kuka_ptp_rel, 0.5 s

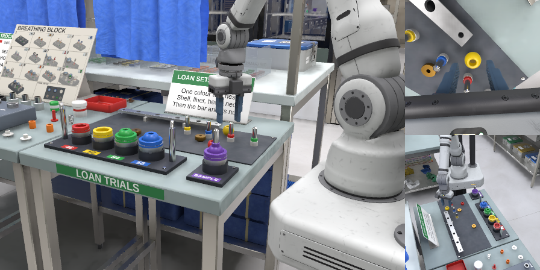R joints 19 20 122 0 37 11, 467 -139 52, 1 0 -100, -51 -86 0, 45. Torso joints 421. Camera -105 752 359, 57 -76 -32, -80 -60 2

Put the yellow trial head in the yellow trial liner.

PTP_REL {A1 -0.01, A2 0.67, A3 0.26, A4 -0.03, A5 -0.92, A6 0.03}
